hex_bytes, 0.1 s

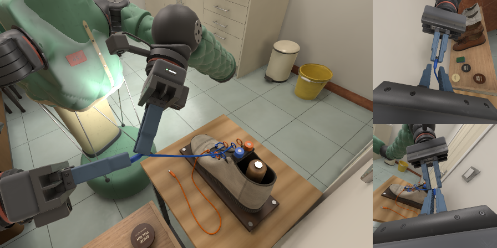R -105 252 163, 88 14 45, 39 -75 -53, 7. L -76 250 188, -26 47 -85, -39 75 53, 18. Camera 582, -3 73 68, 100 4 0

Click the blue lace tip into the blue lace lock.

8008007FF800800800FFF7FC80081C800800800D5A
